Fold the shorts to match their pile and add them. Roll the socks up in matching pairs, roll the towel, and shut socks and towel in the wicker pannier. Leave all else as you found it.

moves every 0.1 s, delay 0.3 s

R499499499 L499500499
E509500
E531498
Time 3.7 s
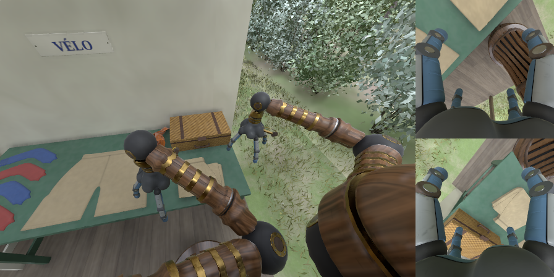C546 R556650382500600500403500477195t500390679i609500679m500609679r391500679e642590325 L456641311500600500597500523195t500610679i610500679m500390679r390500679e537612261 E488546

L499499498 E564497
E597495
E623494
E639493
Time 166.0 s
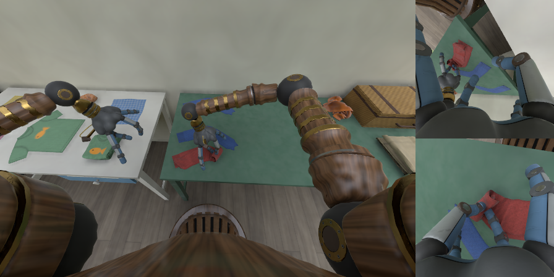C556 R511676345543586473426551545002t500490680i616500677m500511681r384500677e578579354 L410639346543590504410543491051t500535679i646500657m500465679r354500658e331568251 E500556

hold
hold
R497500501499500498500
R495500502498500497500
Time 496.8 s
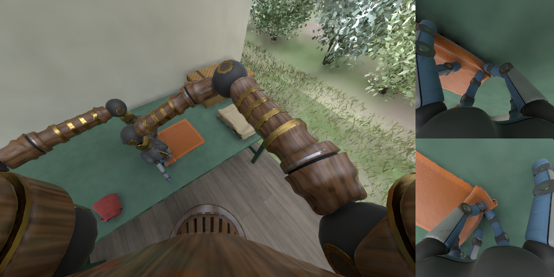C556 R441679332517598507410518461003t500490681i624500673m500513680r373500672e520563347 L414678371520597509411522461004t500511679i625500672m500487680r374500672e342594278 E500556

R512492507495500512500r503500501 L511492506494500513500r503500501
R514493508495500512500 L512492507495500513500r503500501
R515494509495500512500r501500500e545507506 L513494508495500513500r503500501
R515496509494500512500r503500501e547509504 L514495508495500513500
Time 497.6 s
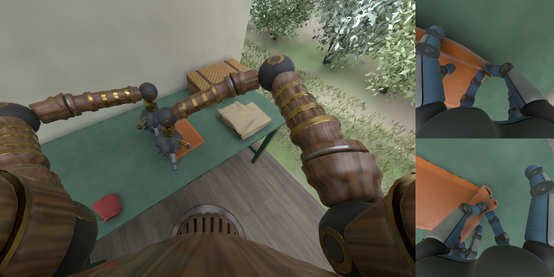C556 R450672339482598492410480461003t500491680i615500677m500513681r382500676e556563356 L421671377481598492410480461003t500511680i615500677m500488680r384500677e357577313 E500556

R515502509495500511500 L513502508496501511500
R514504509495501511500 L513503508496501511500
R513504509496501510500 L512503508496500510500
R513505508497500508500 L511505507497500509500
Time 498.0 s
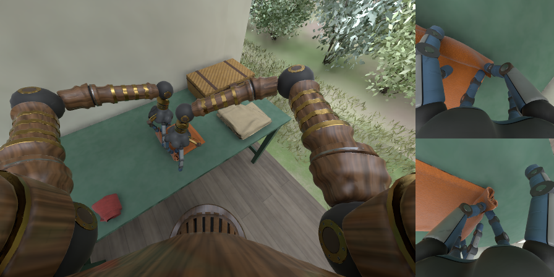C556 R455672343466593485415463462002t500491680i615500677m500513681r385500677e575571355 L426672380465593485415462463003t500511680i615500677m500488679r384500677e371575327 E500556

R512506507497500507500 L510507506498500507500
R511509507498500506500e521520490 L510510505498500506500
R510509505498500505500e514516492 L509510504499500505500
R505505502e508511495
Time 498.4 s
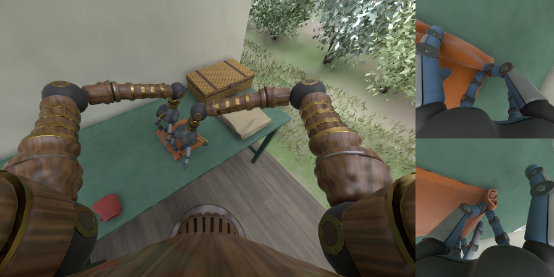C556 R459674347455587480420451465002t500492680i615500677m500514681r385500677e590581351 L429674384454586480421450465003t500512680i615500677m500489679r384500677e384576337 E500556

Re502506498
hold
R500499499
hold
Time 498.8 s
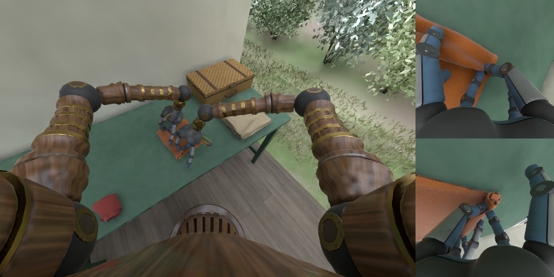C556 R462677349449583477424444467002t500492680i615500677m500514681r385500677e596587348 L432677386448582478425443467003t500512680i615500677m500489679r384500677e392579341 E500556

hold
R502500500500500501500 L501500500499500500500
R504500502 L502500501499500501500
R505500503500500502500 L503499501499500502500e511500505
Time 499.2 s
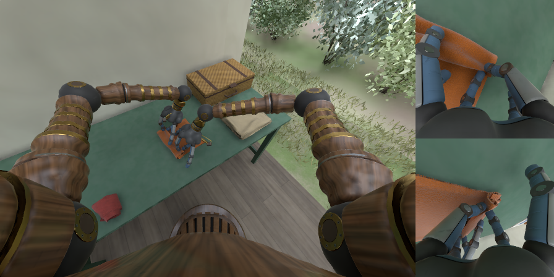C556 R462677350449583478424444467002t500492680i615500677m500514681r385500677e596588348 L432677386448583478424444466003t500512680i615500677m500489679r384500677e392579341 E500556

R505500503 L503499500e511494506
R504499501499500501500 L502499500499500501500e508495504
Le507501503
R500499499
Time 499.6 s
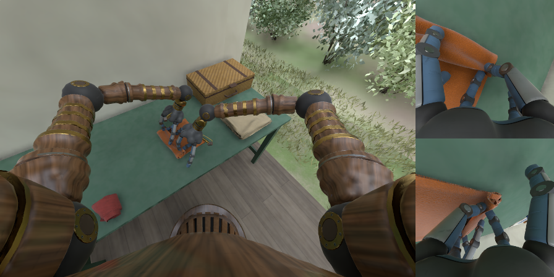C556 R463678351447582477425443467002t500492680i615500677m500514681r385500677e598589347 L433678386447582477425442467003t500512680i615500677m500489679r384500677e394579342 E500556

hold
R500500499
hold
hold
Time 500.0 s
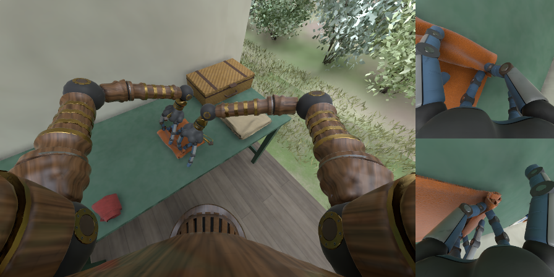C556 R464677351447581477425442468002t500492680i615500677m500514681r385500677e599590347 L433678387447581476426441468003t500512680i615500677m500489679r384500677e396577343 E500556

R500499499
L500499498
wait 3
R498499498503500496500t500510494i502500499m500482490r498500500 L500498499503500495500t500490494i502500499m500514492r498500499
R497498497505500491500t500502496i512500494m500491493r489500495 L500497499505500490500t500497496i512500494m500505495r488500494
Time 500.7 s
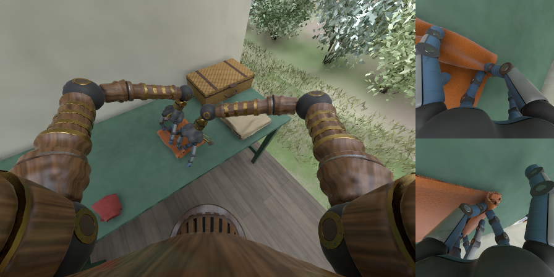C556 R464678351447581477425442468002t500492680i615500677m500514681r385500677e599590347 L433678386447581476425442468003t500512680i615500677m500489679r384500677e396578343 E500556

R497497497505500488500t500490499i521500489m500504497r481500490e472469515 L499498499506500487500t500507498i521500488m500493498r480500488
R500499499505500487500t500488498i523500486m500510498r475500484 L500499499506500487500t500511499m500488500r475500484
R502499500505500488500t500486500i517500488m500512500r479500485 L501499499505500487500t500512501i516500489m500487501r481500487e475501485
R503499500505500488500i511500491 L503499500505500487500t500507501i513500490r488500491
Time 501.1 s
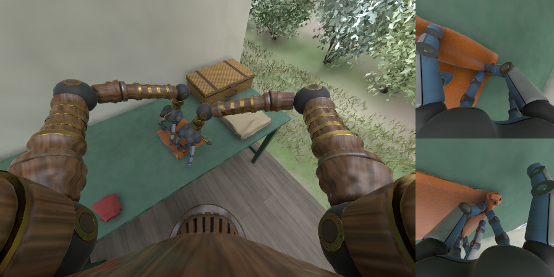C556 R463677351452585480422448465003t500491680i618500676m500513681r381500676e594585349 L432677386452585479422448466004t500512679i618500676m500489679r381500676e390577340 E500556

R503499500505500488500t500496501i508500492m500504501 L503499500505500487500m500497501
R502499499505500488500i505500496 L502499499505500488500
R502498500505500489500t500501500i504500496m500499500 L502498499505500489500t500499500r498500498
R502498500505500490500 L503498500504500490500
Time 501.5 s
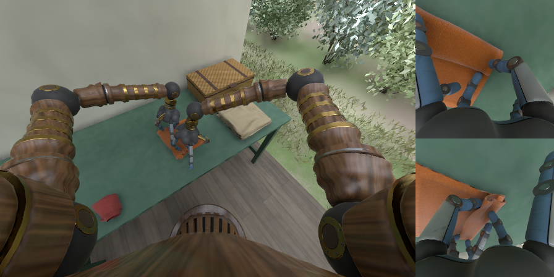C556 R464678351470595487413468462029t500475679i642500661m500524679r355500659e583573354 L434678387472595488413469462029t500524679i643500660m500476679r355500659e379577333 E500556

R504499500i502500498 L503499500502500494500
R504501500 L504500500
R504501500 L504500500
hold
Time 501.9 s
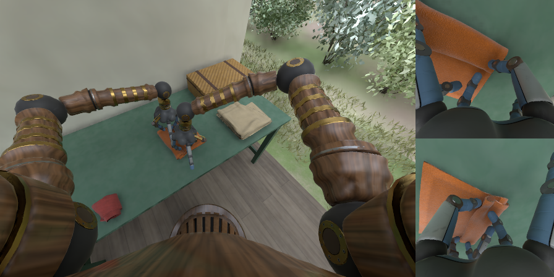C556 R466677352485599494410484460028t500476679i646500658m500524679r354500658e573566356 L436678388487599494409486461028t500524679i646500658m500476679r356500659e370580326 E500556

hold
hold
hold
R499491498502500495500t500498500m500503500 L499492498502500496500t500503500m500498500
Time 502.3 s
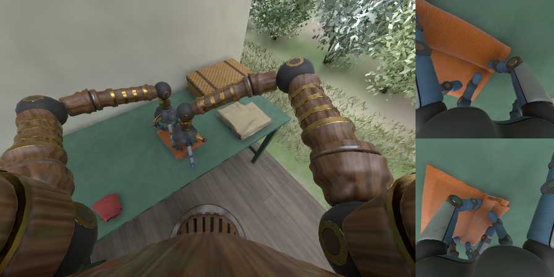C556 R466678352485599494410484460028t500476679i646500657m500524679r354500658e572566355 L436678388487599494409486461028t500523679i646500658m500476679r356500659e369581325 E500556

R497485497503500490500t500495500m500506500e470481502 L497485497504500492500t500506500m500495500e481499483
R493486495504500489500 L493486496505499490500e478500479
R492491495504500490500 L493492494504500491500m500496500
R492496494503500492500 L492496493503500493500
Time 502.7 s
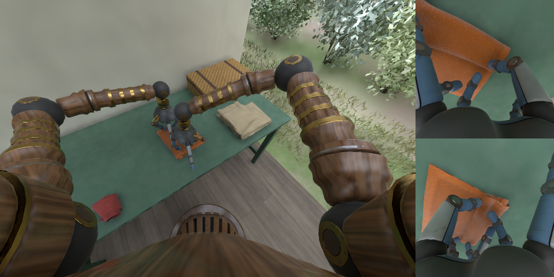C556 R466677352488599495409487460029t500476679i646500657m500524679r354500658e570564355 L436677387490599495409488461028t500524679i646500658m500476679r356500659e367581323 E500556

R491498493503500494500 L490498493502500494500
R488500491502500495500 L487499492502500495500
R486500490502500495500 L484500490502500495500
R486500490502500495500e469501496 L483500489502500495500
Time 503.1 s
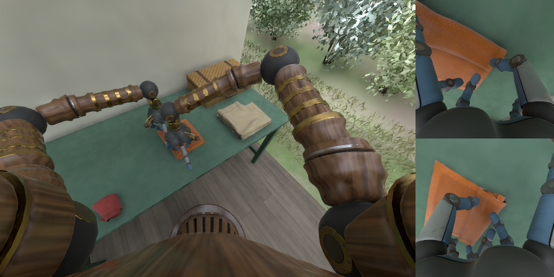C556 R463673350503600501408504460039t500471679i646500657m500529679r354500658e557557356 L433673386503600502409504460039t500529679i646500658m500471679r356500659e359581314 E500556

R486500490502499495500e469499495 L484500490502500495500
R489500492502500495500e473500495 L488500492502500495500
R493501494502500496500e479504496 L492500494502500495500
R497503496502500497500 L496502497502500496500
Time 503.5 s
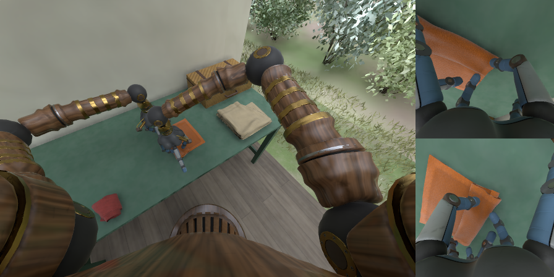C556 R457673347511599504409512460039t500471679i646500657m500529679r354500658e545557354 L426673382511599505409512460039t500529679i646500658m500471679r356500659e351584303 E500556

R499506498 L499506498
R500511499 L500511499
R501514500 L501514500
R502515499 L501515499
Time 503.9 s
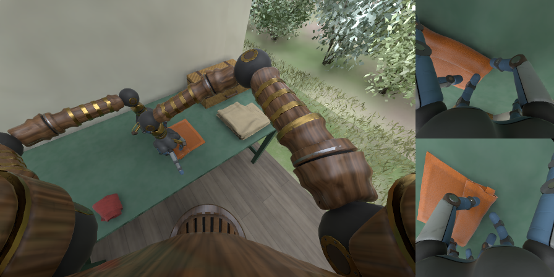C556 R455675345516598507410518461039t500471679i646500657m500529679r354500658e536558353 L423675380517598508410519461039t500529679i646500658m500471679r356500659e347587295 E500556

R502514499 L501513499
R501508499e494505499 L501508499
Re495500499 Le501500503
hold
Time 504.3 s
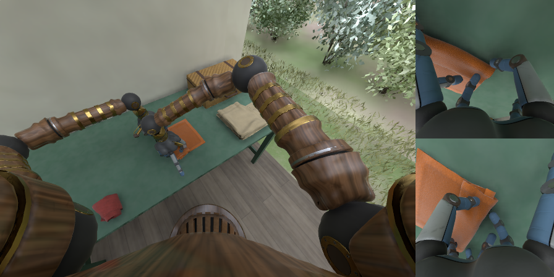C556 R455681345517598507410518461039t500471679i646500657m500529679r354500658e535563352 L423681380518598508410519461039t500529679i646500658m500471679r356500659e348591294 E500556

hold
hold
R501500499
R501500499501500499500t500505500m500495500 Lt500496500m500505500r498500498
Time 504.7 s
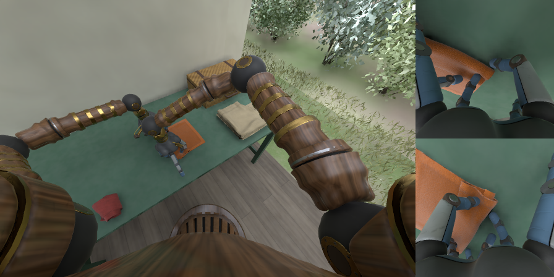C556 R455682345517598507410518461039t500471679i646500657m500529679r354500658e534562352 L423682380518598508410519461038t500529679i646500658m500471679r356500659e348591294 E500556

R502500500501500498500 L502502499500500499500
R503500500501500498500t500505500 L503502500500499498500t500496500
R503500500501500498500t500505500m500495500 L503501500501499497500t500496501m500505500
R503500500502500497500t500505500m500495500 L503501500501500497500m500505500
R504500500502500496500t500505500m500495500 L503501500501500497500t500496500m500504500
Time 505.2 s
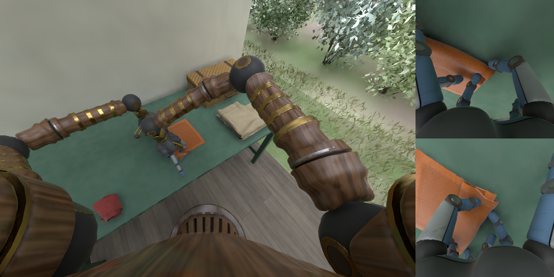C556 R455682345519598508410520461031t500475679i646500657m500525679r354500658e533562352 L423682381519598508410521461031t500525678i646500658m500474679r357500660e348591294 E500556

R504500500502499496500t500506500m500495500 L503502500502500496500t500495500m500505500
R503500500502500496500t500506500m500495500 L503502500502500496500t500495500m500505500
R503500500502500495500t500506500m500495500 L503501499502500495500t500496500
R503501501502500494500t500507499m500494499 L504501500502500494500t500496500m500505500
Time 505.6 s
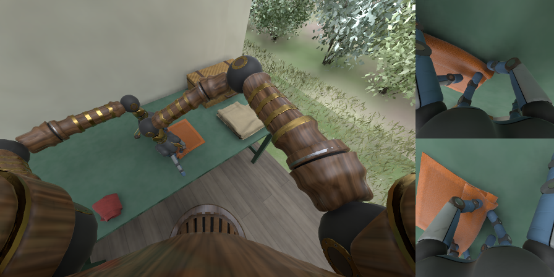C556 R456682346523597510411525461021t500480679i646500657m500521679r354500658e530562351 L425682381524597510412526461021t500520679i646500658m500479678r357500660e347594292 E500556

R503501500503500492500t500507499m500493499 L503502500503500492500t500495500m500504500
R503501499504500491500t500507499m500496499 L503502500504500491500m500504500
R503502499504500491500t500506497i499500501m500493497r501500501 L502502500504500491500t500496500m500502500
R503502500503500492500t500510494i494500505m500487493r505500504 L503502500504500492500t500495500m500501500
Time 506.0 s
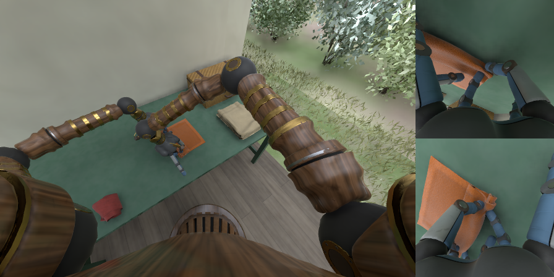C556 R457682347531594513414533462012t500486680i646500657m500517680r354500658e526562350 L426682382532594513414534462010t500514679i646500658m500484678r357500660e346597288 E500556

R503501500502500495500t500513493i493500506m500483491r507500506 L503501500503500494500t500498499m500506497
Rt500512493i492500506r508500506 Lt500495497i498500502m500513494r500500499
R502500499501500499500i492500506r508500506 Lt500492494i493500506m500519490r504500504
Ri492500506r508500506 Lt500491495i491500507r508500506
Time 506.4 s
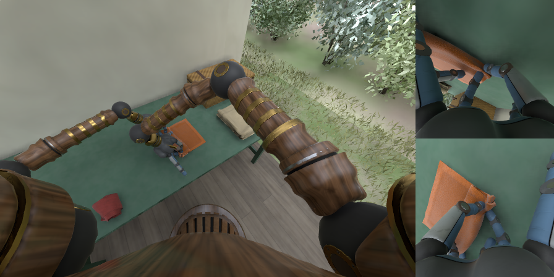C556 R458682347541589518418545464007t500488680i643500660m500515679r357500660e518564347 L427682382543588519419547464008t500510679i646500658m500482681r357500660e346604280 E500556

Ri492500505r508500505 Li491500507r508500506
Ri492500505r508500505 Li492500506r508500506
Ri492500505r508500505 Li492500505r508500505
R502500499500500501500i492500505r508500505 L501499499499500501500i492500505r506500504
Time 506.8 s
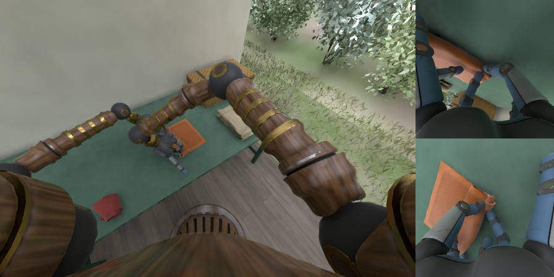C556 R458682347543588519419547465006t500488680i634500667m500514679r366500667e516564346 L427682382544588519420548465005t500510678i638500664m500485680r364500666e346606278 E500556

R503495500498500505500i491500505r509500505e512494505 L502495499497500506500i492500505e500486516
R504490501495500511500i492500504e527489511 L504490500495500511500i492500505r505500503e502473530
R505488502494500514500r506500503 L506487502494500514500i492500504r504500502
R506488502494500514500i496500502r505500502 L507486503494500515500
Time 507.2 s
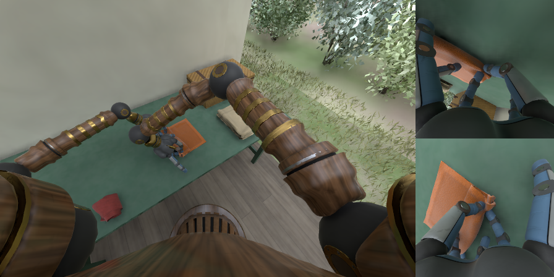C556 R459682347541589519418545464006t500488680i624500673m500514679r375500673e517564346 L427682382543588519419547464005t500509678i629500670m500485680r372500671e346605278 E500556

R506488502493500514500i497500501 L507487503494500515500i496500502r502500501
R506489503493500514500r503500501 L508488504494500515500i495500502r503500501
R508491504494500514500e543500508 L509490505494500515500
R509492504494500514500e544500506 L509491505494500515500r503500501
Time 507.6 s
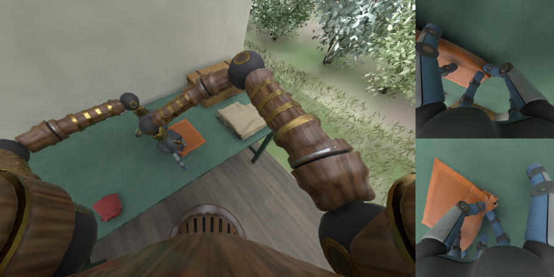C556 R459678347523597511412526461006t500489679i617500677m500515679r383500676e531559351 L428678383524596510412527461005t500510679i620500675m500486679r376500674e347593292 E500556

R510492505494500514500 L511491505494500515500r504500502
R512492507494500514500 L513491507494501515500r505500502
R514493508494500515500 L514493509494501514500e539484542
R515494510493500515500 L515494510494500514500e542487540
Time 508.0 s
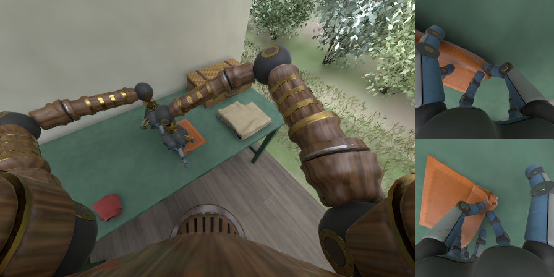C556 R461674349506600502409506460006t500489679i615500677m500515680r385500677e550557355 L430674384506600502409506459004t500510679i616500677m500486679r380500675e355582309 E500556

R516497510494500514500 L515496510494500514500e543489537
R515499509494500513500 L515499509495500514500
R514500509495500513500t500510495 L515500509495500513500
R514501509495501513500 L515501509495500513500
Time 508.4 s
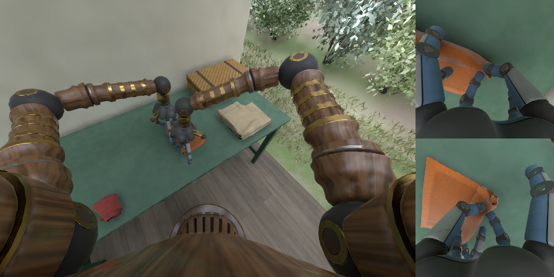C556 R466671353482598492410480460006t500490679i615500677m500516680r385500677e572561356 L436671389482598491410480461004t500510679i615500677m500487679r385500677e370576326 E500556

R515504509495501512500 L515503509495500512500
R515504509495500512500e533529486 L515503509496500512500
R513505508496500511500 L513505508497500510500
R511506507497500508500 L512506508498501508500
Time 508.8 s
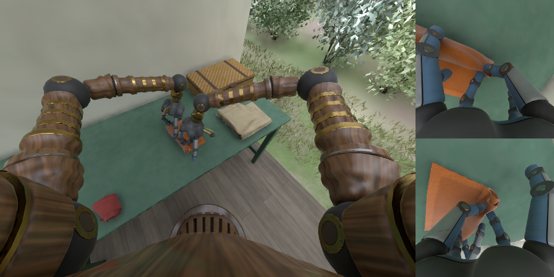C556 R471671357464592484416461463006t500491679i615500677m500516681r385500677e592571352 L441671393464592483416460463004t500510679i615500677m500487679r385500677e388573339 E500556

R510509506497500506500 L510509507498501507500
R509511505498500505500 L509511505498500506500
R506508502499500504500 L506508503
R502503500
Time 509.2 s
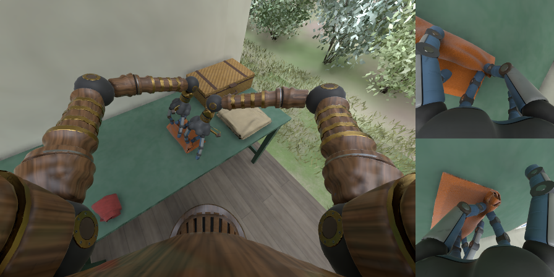C556 R475674361452585478422447466006t500492678i615500677m500517681r385500677e604582346 L445674397452585478422447466003t500510679i615500677m500487679r385500677e404576347 E500556

L499499499
R499499499
hold
hold
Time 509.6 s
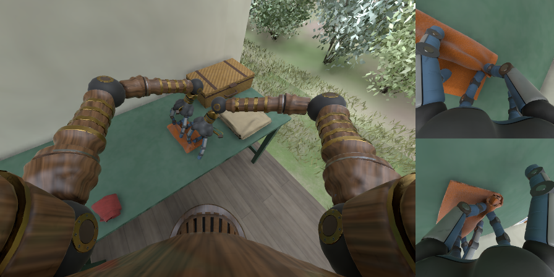C556 R477677362448582477425443467006t500492678i615500677m500517681r385500677e608589343 L447677398448583477425443467003t500510679i615500677m500487679r385500677e412579349 E500556

hold
R497498498502501495500t500508495i501500500r499500500 L500499498502501496500i501500500m500513493r499500500
R495496497503501491500t500502497i510500496m500489492r491500496e480476514 L500498498504501491500t500497496i509500496m500507495r490500495
R495497497504500489500t500492499i520500489m500500496r483500491e477472515 L499498498505500488500t500507499i517500491m500496499r483500491
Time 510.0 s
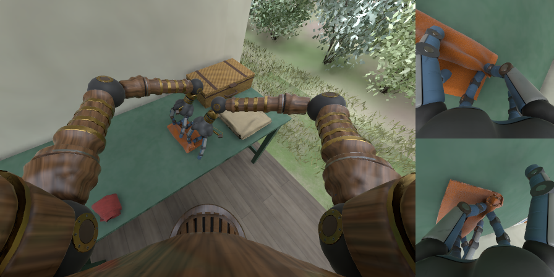C556 R477677362448582477425443467006t500492678i615500677m500517681r385500677e608588343 L447677398449583477424444467003t500510679i615500677m500487679r385500677e412579349 E500556

R499499499504500489500t500486500i518500489m500507498r477500485e479477512 L500499499505500488500t500513500i523500486m500490500r477500486
R501499499504500490500t500486501i516500489m500508499r480500486 L502500500505500488500t500513501i520500486m500488501r484500489
R502499500505500490500t500490501i514500489m500508501r485500489 L502499500505500488500i514500490r485500489e476501490
R503499500505500489500t500497501m500503501 L502499499505500488500t500502501i508500493m500496501
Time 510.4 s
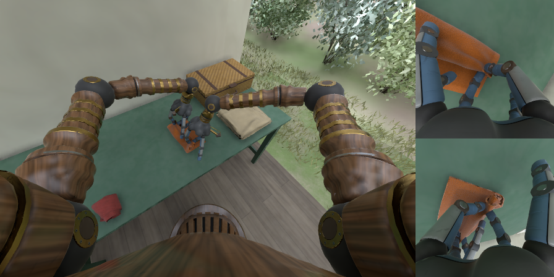C556 R477676362459589482418455465011t500487678i629500671m500517678r373500672e602580348 L448677398460590483418456464008t500514678i627500672m500486677r373500671e404578346 E500556

R502499500504500489500i506500495r496500497 L502498500505500488500
R502499499504500490500 L502499500504500489500t500499500
R502500500504499492500t500501500e481486507 L502499500504500490500i503500497
R503500500502499495500 L503500500e493506495
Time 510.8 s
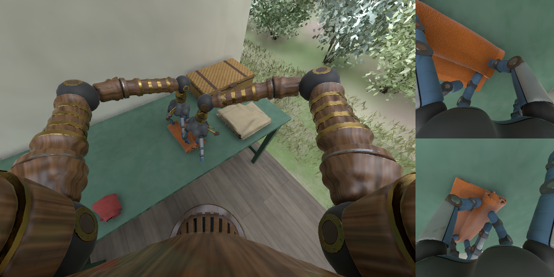C556 R478676362471595487413468463030t500475679i643500660m500524679r355500658e593570351 L449677399473596489412471462029t500525679i645500659m500476679r356500659e392578341 E500556

R504500500 L503501500e502502500
Le505500502
hold
hold
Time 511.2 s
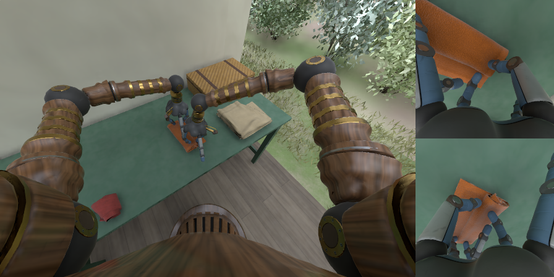C556 R479676363483598492410481461029t500476679i646500658m500524679r355500658e586564354 L451677400486599494409485461028t500524679i643500660m500476679r354500658e385580336 E500556

hold
R500499499
hold
R500495499502500498500t500495500m500505500 L500495498501500498500t500506500m500495500
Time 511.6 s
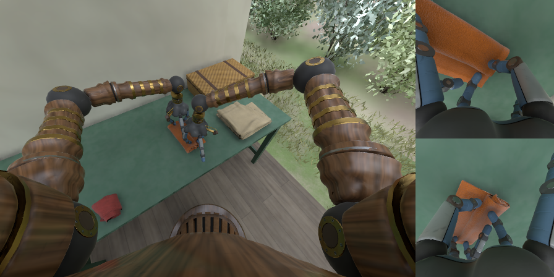C556 R480677363483598492410481461029t500476679i646500658m500524679r355500658e585564354 L451678399486599494409485461028t500524679i643500660m500476679r354500658e385580336 E500556

R498488498504501493500t500492500m500508500 L499488497502500494500t500508500m500492500
R495484496505500489500 L496485497503499491500t500507500
R493487495505500488500 L494487496504499490500
R492492494505500489500 L492492495504500491500
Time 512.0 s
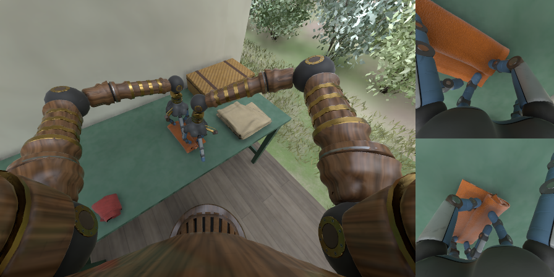C556 R479676363485599493410484461033t500474679i646500658m500526679r355500658e584563353 L450676399488599495409488461033t500527679i643500660m500474679r354500658e383580336 E500556

R491497493504500491500 L491496494503500492500
R489499492503500493500 L489499492502500493500e480507482
R487501490502500494500 L486500490503500494500e479506480
R486500488503500494500 L485500489503500494500e478506478
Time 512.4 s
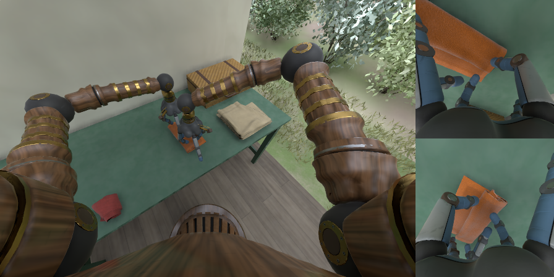C556 R477671362501600501408502460044t500468679i646500658m500532679r355500658e572555355 L448672398502600501408502460044t500532679i643500660m500468679r354500658e374581328 E500556

R486500488503500493500 L485500488502500494500
R488500491503500494500 L487500490502500494500
R492501493502500494500 L491500494503500494500
R496504496502500496500 L496502497502500495500
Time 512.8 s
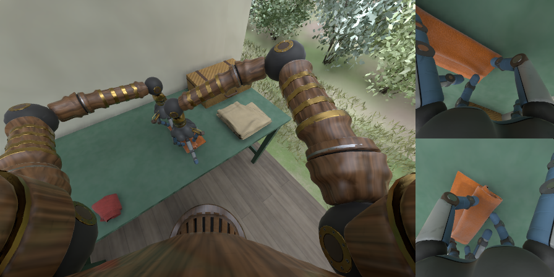C556 R472672358511599505409512461044t500468679i646500658m500532679r355500658e558554355 L443672394511599505409512460044t500532679i643500660m500468679r354500658e363583319 E500556

R499507498501500498500 L500506498
R501511499e494508500 L501510499
R502514499e495509500 L501514499
R501516499e496512500 L501516499
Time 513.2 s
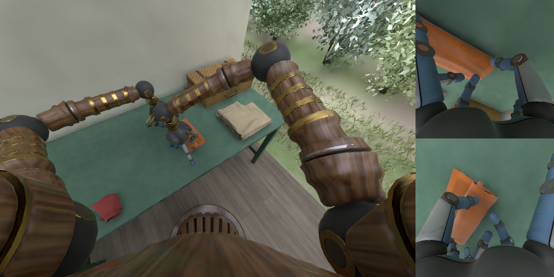C556 R469673356518598508410520461044t500468679i646500658m500532679r355500658e549554355 L440673392519598508410521461044t500532679i643500660m500468679r354500658e357587310 E500556

R500516499e496514500 L501516499
R500510499e497509500 L500510499
Re499505500
R501500499
